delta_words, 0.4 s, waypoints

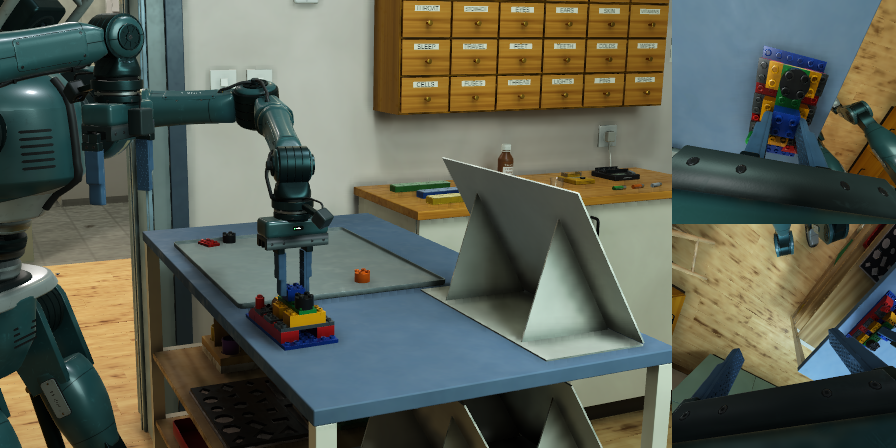R -298 216 1229, 0 100 0, 33 0 95, 110. L -71 423 1453, 0 100 -1, -91 0 -42, 30. Base. Camera 503, 0 21 98, 100 0 0

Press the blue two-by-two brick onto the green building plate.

R right 1 down 1 L down 15 tipaway 0 close 9 B500500500
